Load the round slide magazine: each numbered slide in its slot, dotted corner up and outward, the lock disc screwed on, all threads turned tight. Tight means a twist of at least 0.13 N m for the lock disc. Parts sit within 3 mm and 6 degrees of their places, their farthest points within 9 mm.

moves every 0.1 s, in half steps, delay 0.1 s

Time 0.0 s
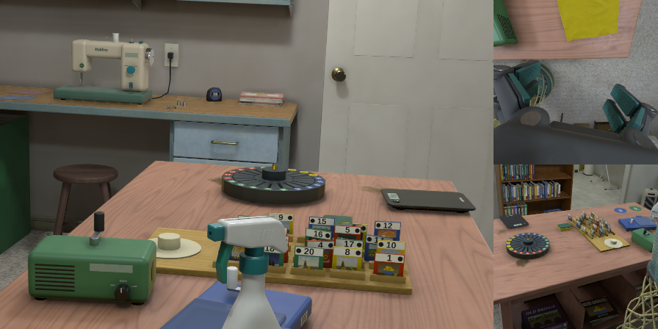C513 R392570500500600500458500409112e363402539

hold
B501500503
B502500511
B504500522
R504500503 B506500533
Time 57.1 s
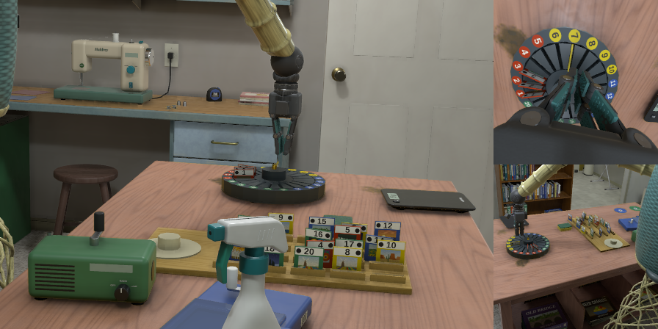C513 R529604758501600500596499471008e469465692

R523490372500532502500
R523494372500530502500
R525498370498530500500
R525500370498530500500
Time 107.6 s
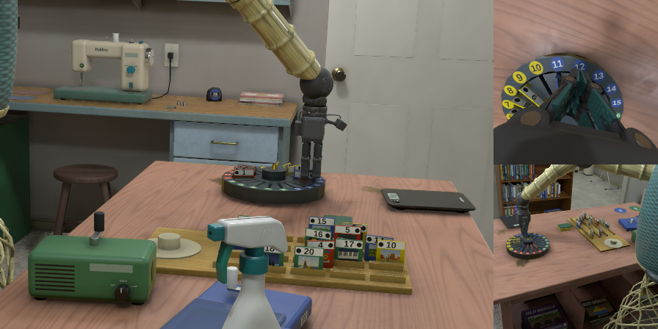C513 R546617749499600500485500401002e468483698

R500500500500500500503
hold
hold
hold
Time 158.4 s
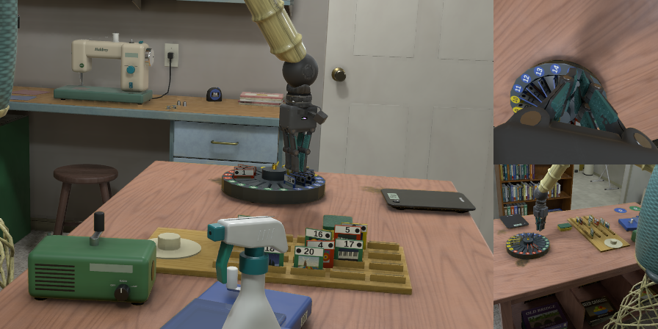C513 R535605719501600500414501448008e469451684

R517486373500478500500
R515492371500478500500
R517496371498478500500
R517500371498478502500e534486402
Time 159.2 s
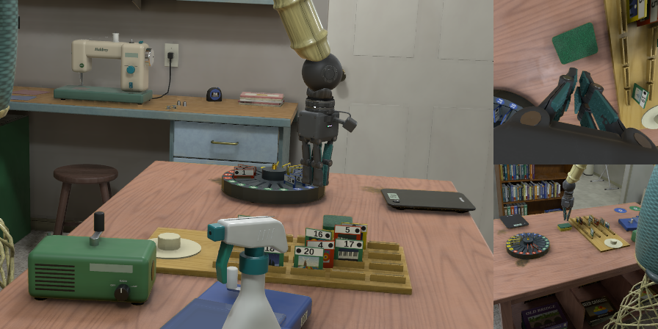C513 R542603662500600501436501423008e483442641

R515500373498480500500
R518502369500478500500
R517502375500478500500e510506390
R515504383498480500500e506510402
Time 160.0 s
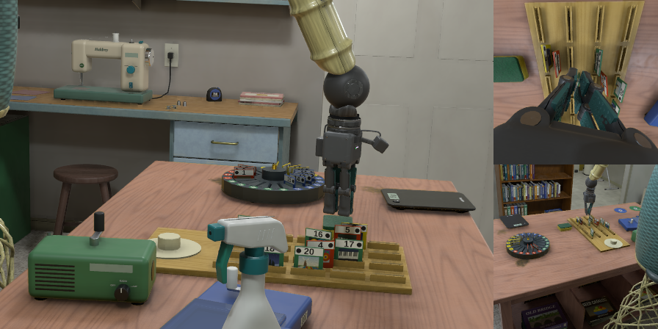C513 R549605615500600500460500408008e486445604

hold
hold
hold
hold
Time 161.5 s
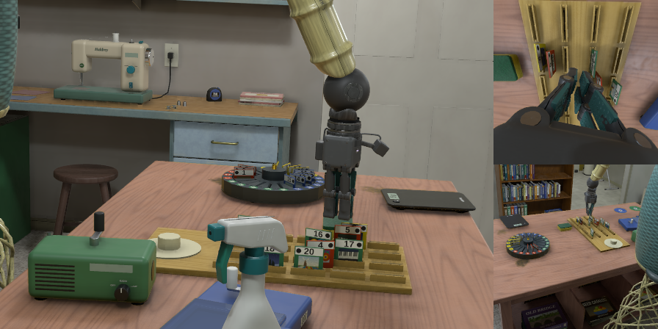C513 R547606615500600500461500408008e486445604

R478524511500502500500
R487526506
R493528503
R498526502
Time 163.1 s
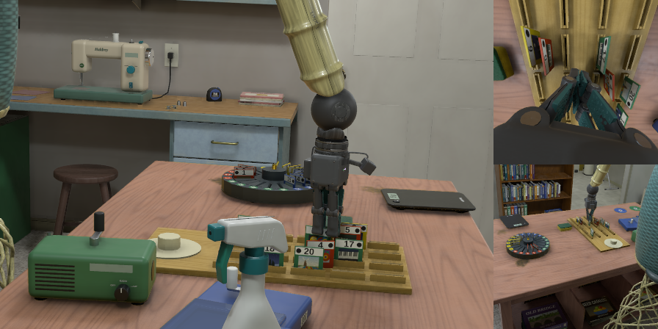C513 R543612616500600500460500408002e487446607

R493416531500506500500
R489422569500512500500
R483444601500520502500e477454577
R482466619500528502500e482472594
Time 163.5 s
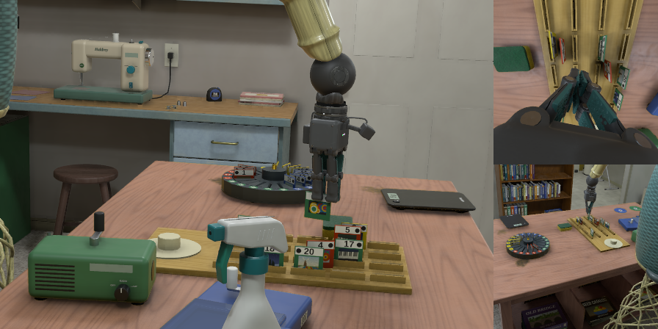C513 R542595626501600500454501411002e481433617

R481484625500532502500e486486607
R481492627500530500500e484494607
R481496627500530500500
R479498624502530500500
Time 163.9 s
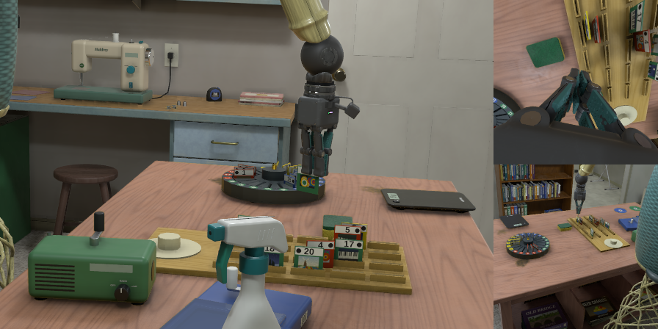C513 R538592654500600499435500424002e477431641

R479498626502530500500
R479500624500530500500
R481500627500532500500
R481500627502532498500
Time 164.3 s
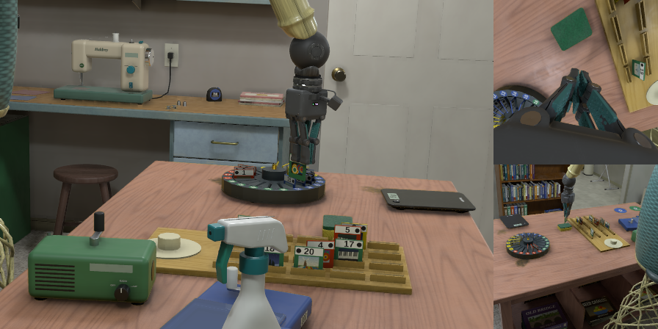C513 R533592681500600499419499442002e470433665

R481502625502530498500
R480504622500530500500
R480510622500530500500e461534589
R480518622502530500500e470538572
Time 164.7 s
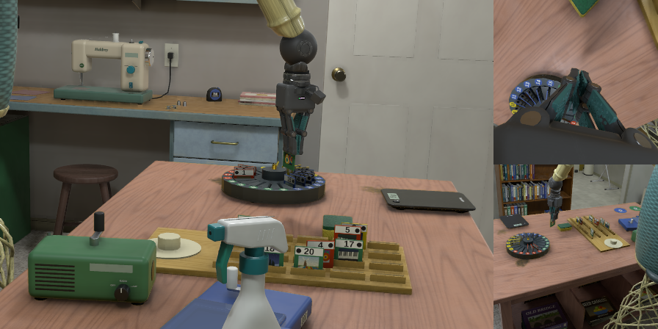C513 R529593709500600499407500462002e461439686

R483530603502526498500e490544547
R490540573500522498500e506544523
R495540542502516500500e513538508
R500532512502510500500e512526502
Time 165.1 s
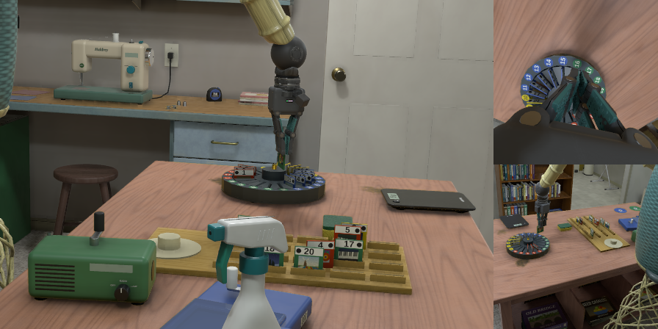C513 R526600729500600499402500481002e460449694

R500518500
R500504498
hold
hold
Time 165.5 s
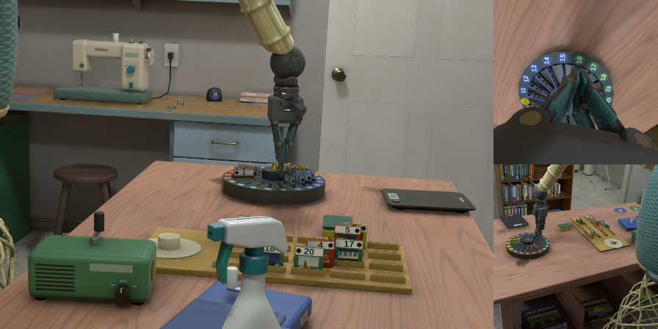C513 R526603729500600500401500484002e461450694

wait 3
R500498498
hold
hold
R500500500
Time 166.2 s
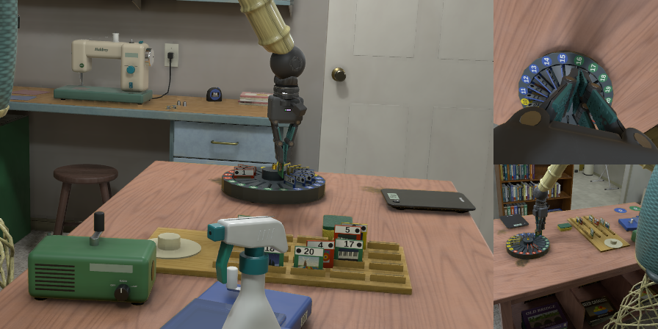C513 R526603729500600500401500483002e461450694

hold
R500502500
R500504500
R500506500
R500508500
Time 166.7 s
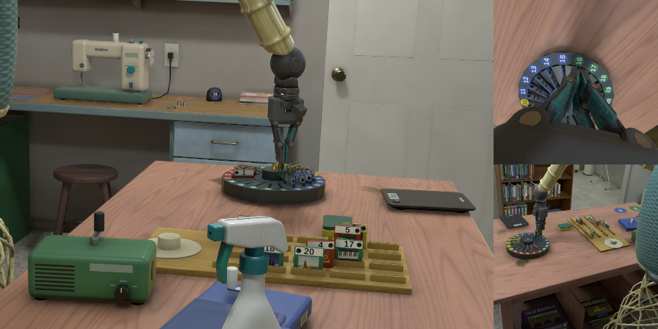C513 R526604729500600500401500483002e462451694

R498510500
R498512500
R500510498
R500510498
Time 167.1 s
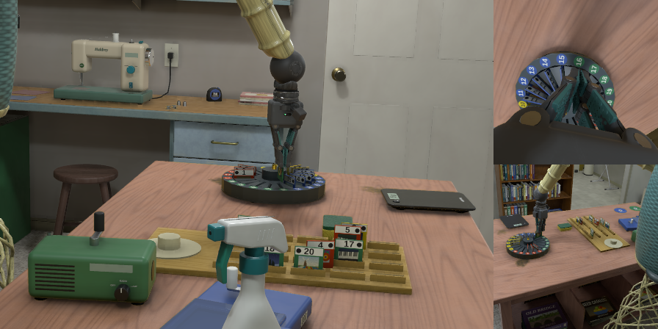C513 R526607729500600500401500483002e462453694

R500510500
R500510500
R500508500
R500510500
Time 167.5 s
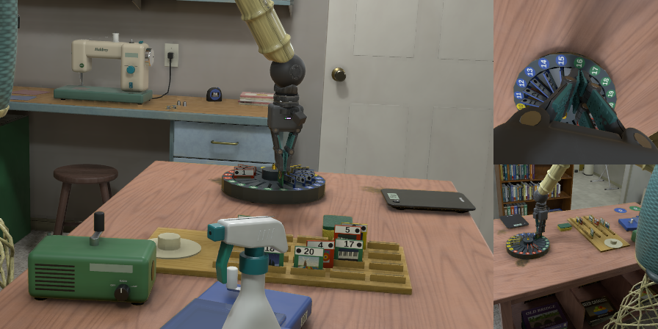C513 R526609729500600500401500483002e463455694

R500510500
R498510500
R500510500
R500510500
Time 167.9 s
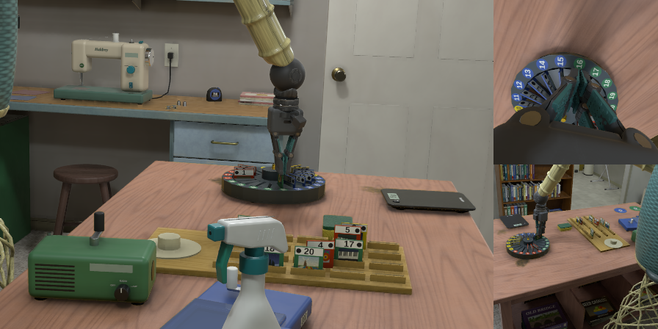C513 R526611729500600500401500483002e464457695

R500510500
R500510500
R500508500
R498510500
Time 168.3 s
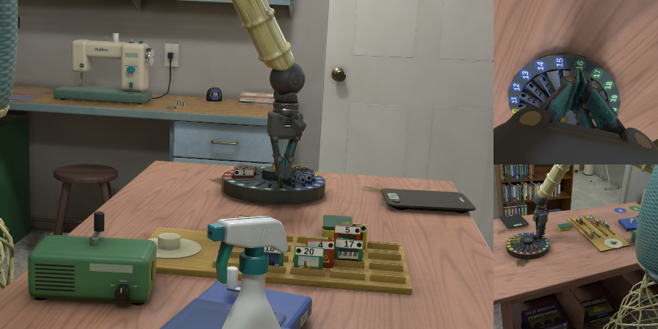C513 R526614729500600500401500483002e464458695

R498510500
R500510500
R500510500
R500510500
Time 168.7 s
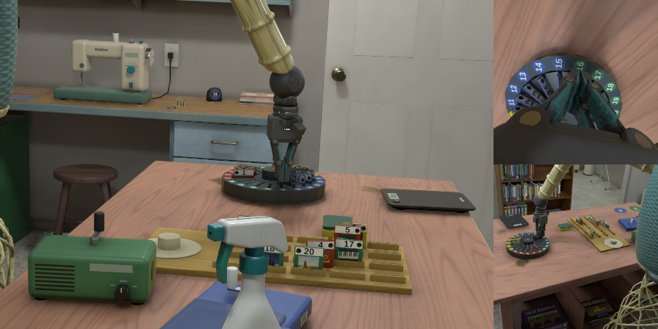C513 R526616729500600500401500483002e465460695

R500510500
R500508500
R500506500
hold
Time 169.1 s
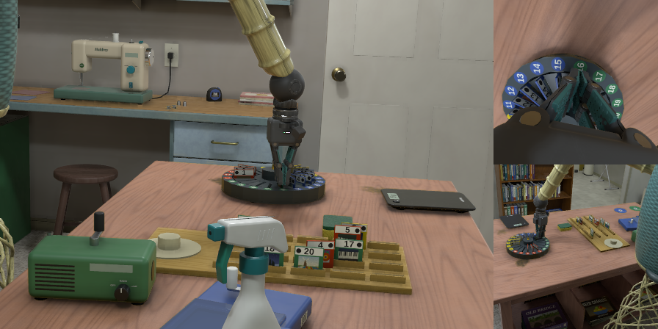C513 R526617729500600500401500483002e465462695

hold
R500500500
hold
hold
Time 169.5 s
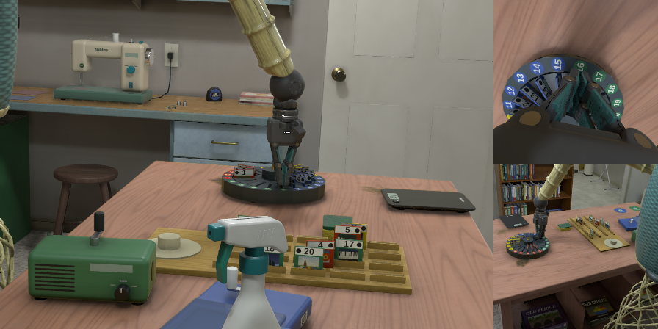C513 R526617729500600500401500483002e465461695

hold
R500500500500500500510
R500500500500500500503
R500498500
R500488500
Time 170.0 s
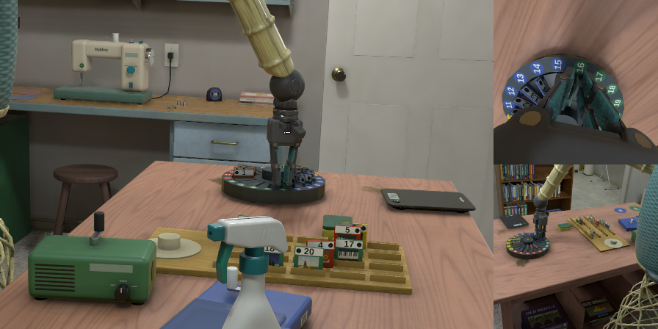C513 R526617729500600500401500483008e465461695

R501472496
R504452476500496500500
R512442449500488500500
R524448415500478500500
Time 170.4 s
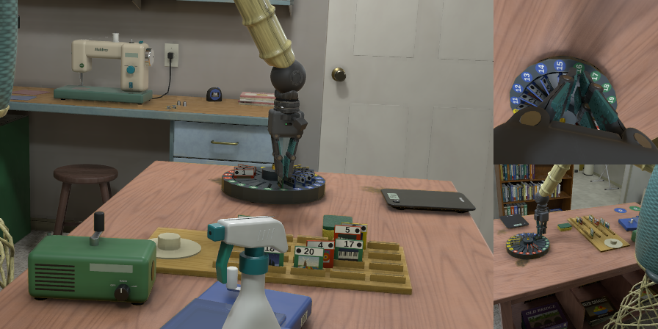C513 R527608724500600500402500479008e465453691

R532464390500468500500
R537480376500464500500
R537490376500464502500
R535496376498464502500e546486394
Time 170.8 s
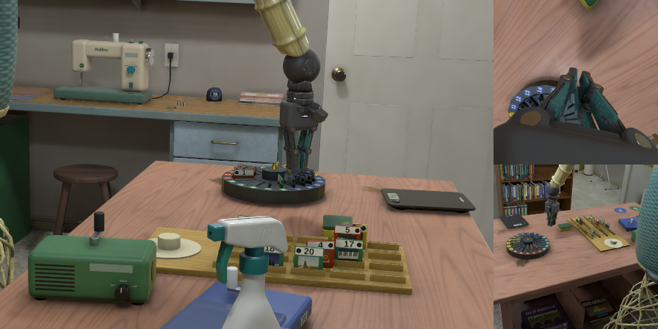C513 R535603698500600500411500455008e474445670

R537498376498464500500
R537498374500464500500
R535498376500464500500
R535498374498464500500
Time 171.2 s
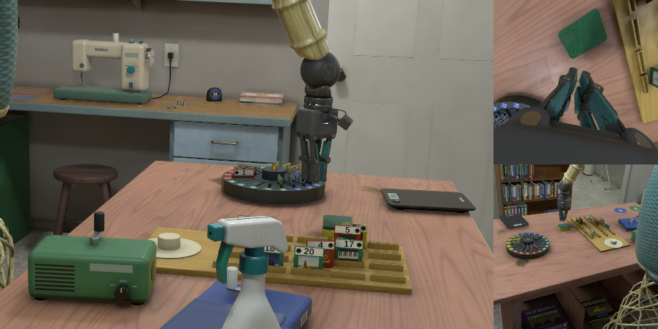C513 R543602670500600500427500432008e483443646

R534500378498464500500
R534500378500464500500e521508386
R535500376500464500500e518514381
R537500376498464500500e511516386
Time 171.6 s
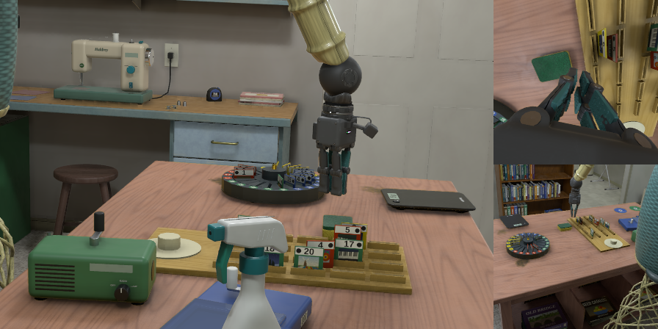C513 R551602643500600500448500414008e487445621

R535500376498464500500e506520390
R534502378500464500500e502522393
R534502382500466500500e499526398
R529504395498470500500e498528415
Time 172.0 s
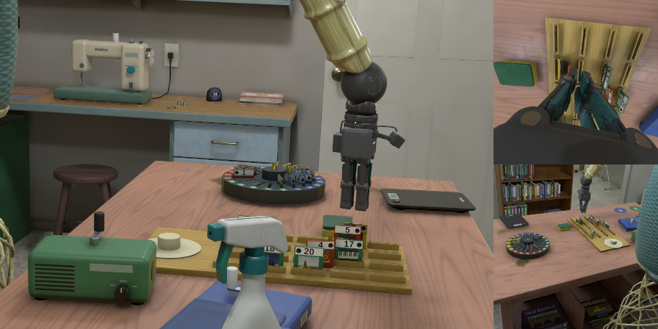C513 R559603616500600500473500404008e487450597

R522508416498476500500
R515508448500484498500
R509506471500490498500
R504502490
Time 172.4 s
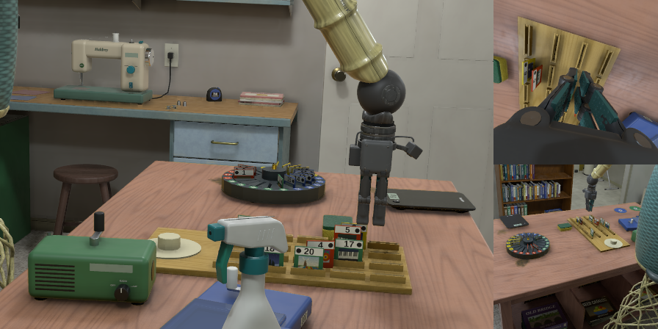C513 R563605603500600501487501401008e487455585

hold
hold
hold
hold
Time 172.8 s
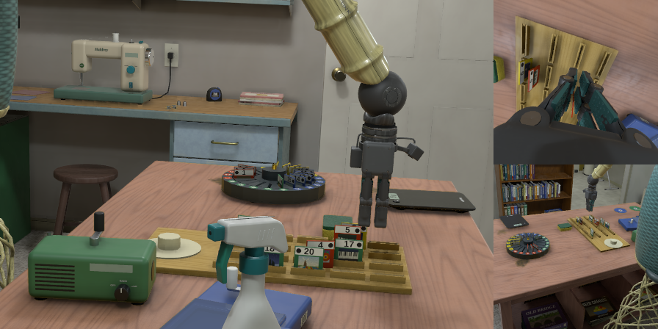C513 R563605602500600500487500401008e487455585

hold
hold
R497498504
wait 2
R498500502
R491502503
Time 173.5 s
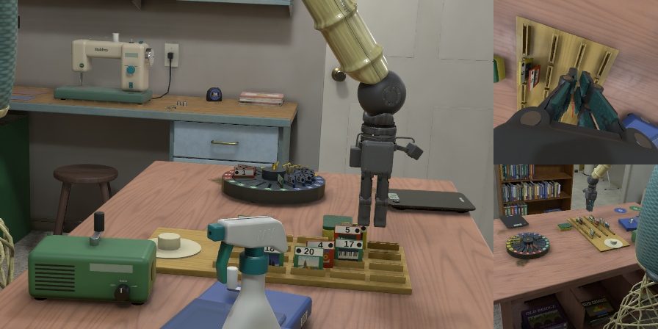C513 R563605603500600500487500401008e487455586

R485504504
R477510504
R473518506
R477524504
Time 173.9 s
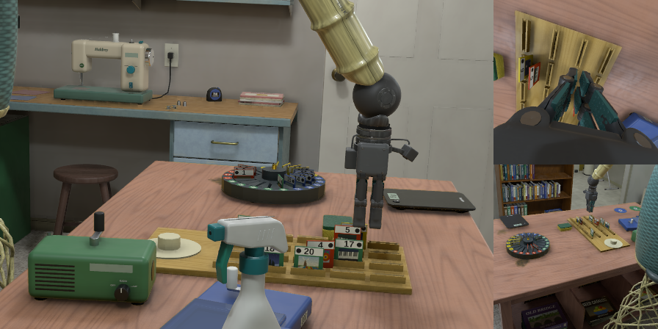C513 R559607603500600500487500401008e487454586

R488528502
R496528501
R498526500
R500522500
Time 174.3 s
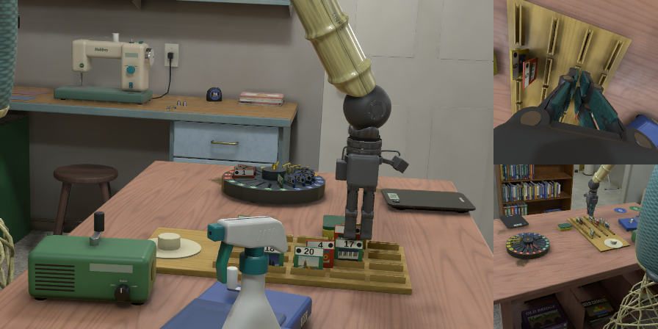C513 R557613604500600500487500401008e488458587

R500516502
hold
R498502502500500500492
hold
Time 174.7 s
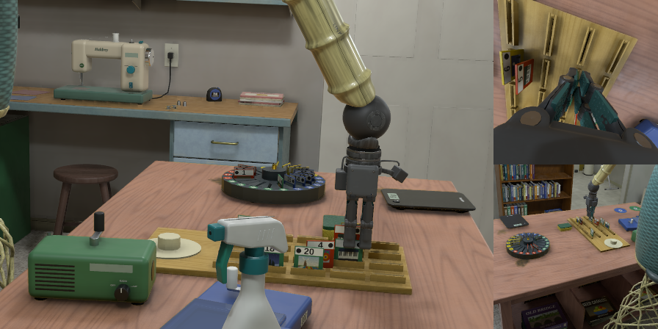C513 R557616604500600500487500401008e489460588

hold
R500498500
R500496500
R500484502
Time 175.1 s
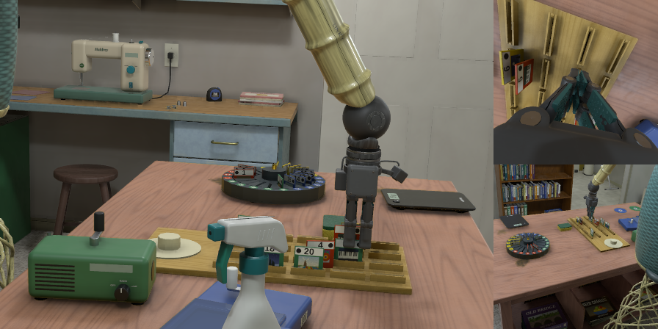C513 R557616604500600500487500401002e489460588

R498468502
R498438502
R497414508500502500500
R487412542500510500500e478430523
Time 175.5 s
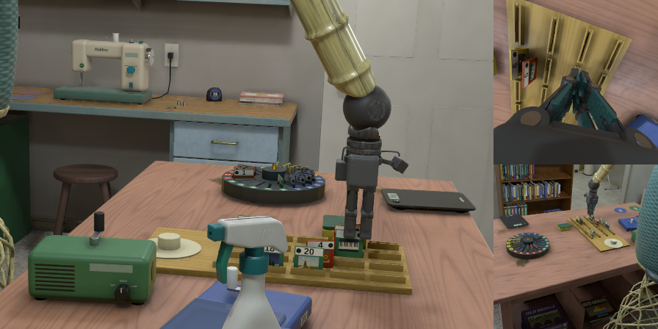C513 R557607604500600500487501401002e485450587

R476426581498522500500e482430558
R468452608498534502500
R464472622500540502500
R461486623500544502500
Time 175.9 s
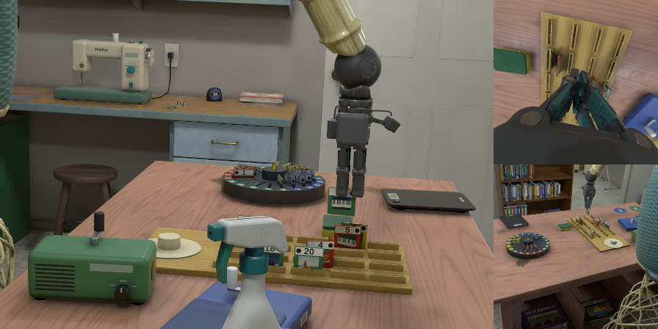C513 R551593622500600500468500405002e483437605

R461492623500544500500
R461498623502544500500
R461498625502544500500
R463498626500544500500e480492610
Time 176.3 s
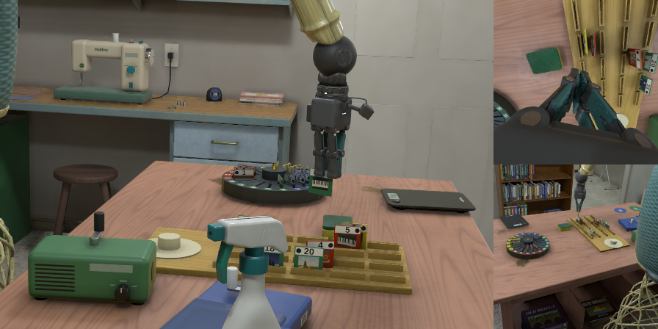C513 R543592649500600500438500422002e480433632

R461500625500544500500e476496610
R461500623502542500500e470498611
R461498623502542500500e463502612
R461498625500544500500e459506611
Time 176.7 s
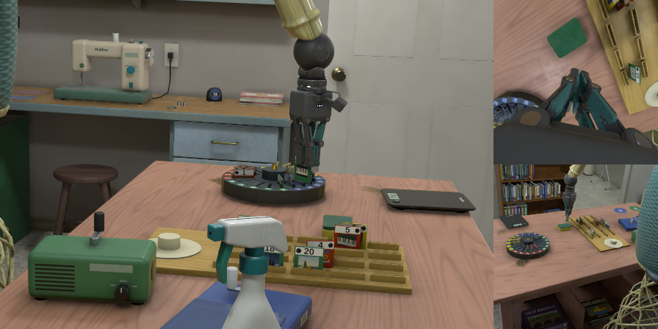C513 R534592677500600500416500446002e473432657

R461500625500544500500
R463502626502544500500
R463506624502544500500
R462512621502544500500
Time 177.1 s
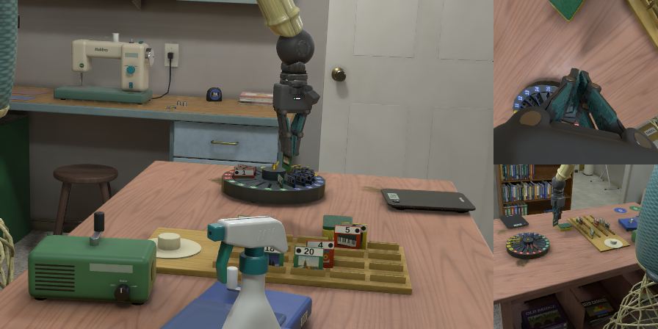C513 R526592704500600500403500477002e463436681

R464520618500542498500e458534584
R470532594500536498500e481538552
R479540563502528500500e502538525
R491540531502520500500e515532507
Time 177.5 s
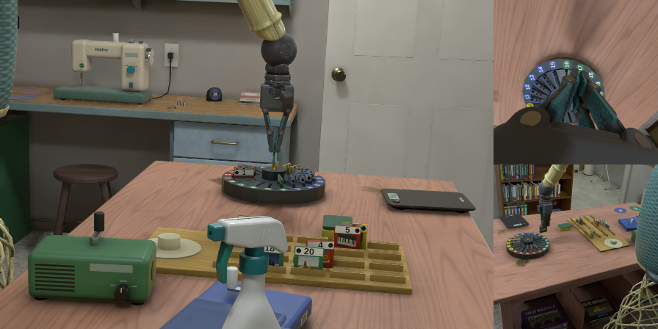C513 R519598727500600499400500507002e457444695

R499530508502512500500e517522497
R500514500e511510494
R500502500e503502496
hold
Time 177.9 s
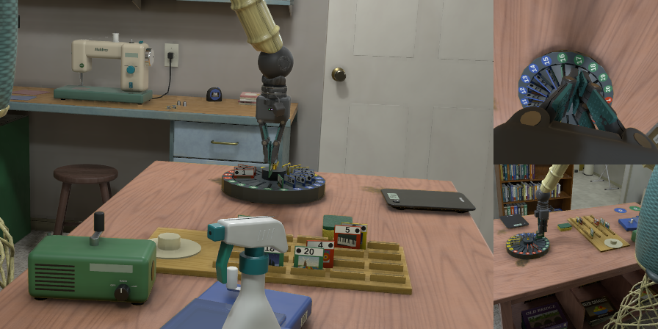C513 R518603730500600500401500515002e459447694

hold
hold
hold
R498500498
hold
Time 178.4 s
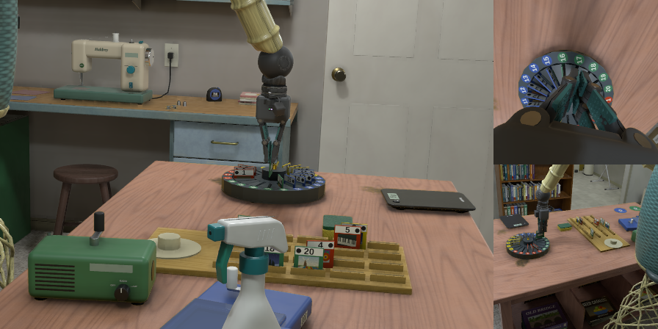C513 R518603729500600500401500514002e459447694

R500500498
hold
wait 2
R500502500
R500506500
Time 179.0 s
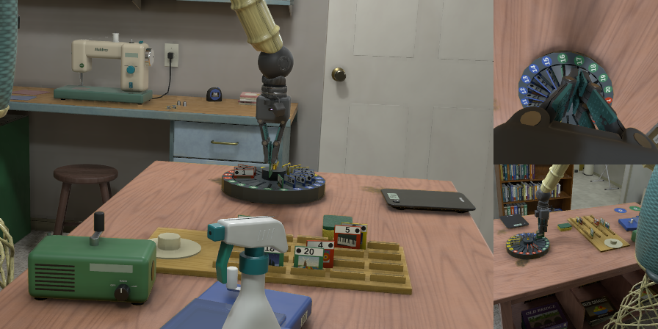C513 R518604729500600500401500514002e459447694

R500508500
R500508500
R500510500
R498510500
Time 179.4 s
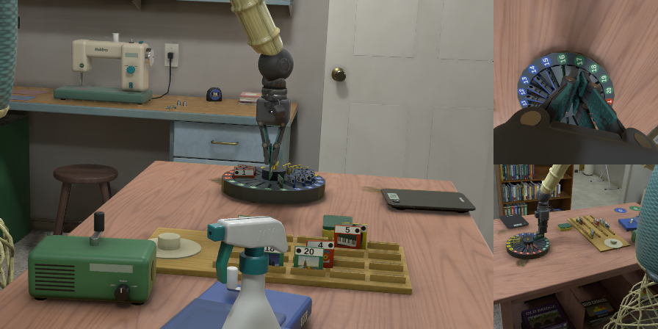C513 R518605729500600500401500514002e460449694

R498510500
R500510500
R500510500
R500508500
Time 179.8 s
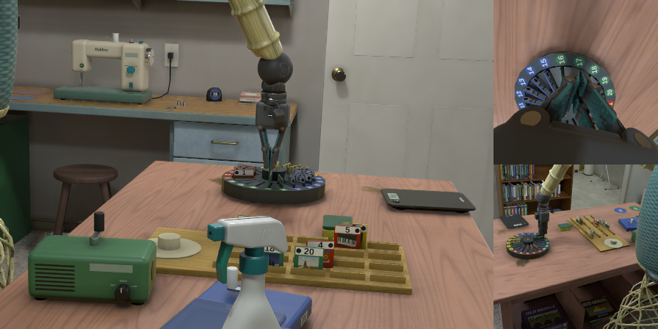C513 R518608729500600500401500514002e461451695

R500508500
R500510500
R500512500
R500510500
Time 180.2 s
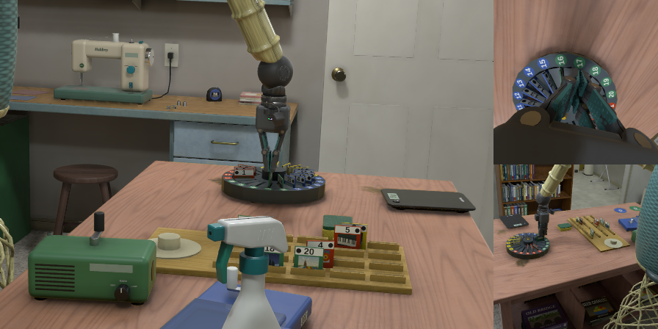C513 R518610729500600500401500514002e461452695

R500510500
R498510500
R498510500
R500508500
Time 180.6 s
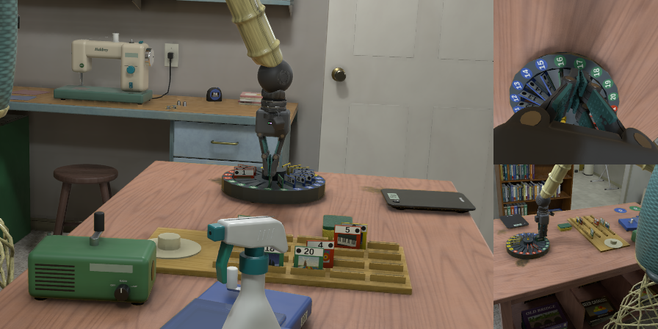C513 R518612729500600500401500514002e462454695

R500510500
R500510500
R500510500500502500500
R500510500
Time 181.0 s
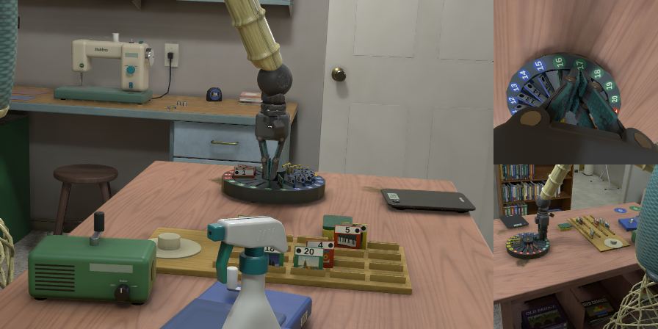C513 R518615729500600500401500515002e462456696

R500510500
R500510500
R500508500
R500508500
